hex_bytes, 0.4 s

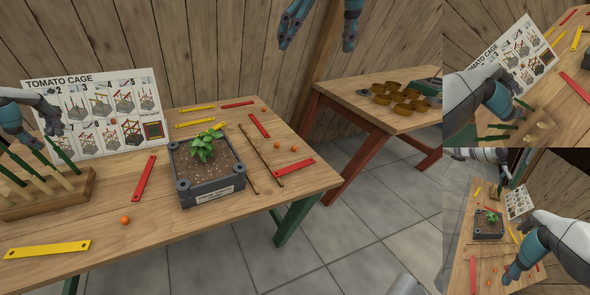R 223 100 466, 1 100 0, -98 0 22, 119, tips 21 -14 152, 30 130 154, 6 130 154. L -469 294 356, 0 100 -4, 2 -4 -100, 36, tips 21 -30 153, 34 -86 155, 9 -87 154. Base. Head -32 43. Camera 493, 0 68 73, 100 0 0

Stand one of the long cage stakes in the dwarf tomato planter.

8008008008008008000008008008008008008008008008008037F1A4D800800800C9D7FE7B77FF7FF8518007FA84D7FF800800800800800
